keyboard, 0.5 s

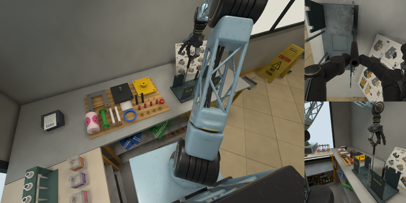R 294 572 861, 0 100 3, -40 -2 92, 12, tips 0 -20 175, 30 99 175, 0 15 177, -30 99 175. Base. Head -19 53. Camera 888, 0 80 60, 100 0 0

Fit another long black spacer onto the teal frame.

> f11 x12
